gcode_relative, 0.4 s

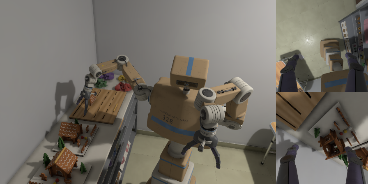R 147 -708 188, 34 -20 -92, 47 88 -2, 126, tips 0 -74 146, 0 74 147. L 399 186 401, 0 0 -100, 0 -100 0, 126, tips 0 75 146, 0 -74 147. Base. Camera 1082 227 1094, -76 -39 -51, -47 88 3

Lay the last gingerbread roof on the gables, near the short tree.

T1 G91 G1 X-63.5 Y-29.5 Z-10.5 A-0.3 B-0.5 C-9.1 S126.1
T2 G91 G1 X-0.8 Y0.1 Z0.2
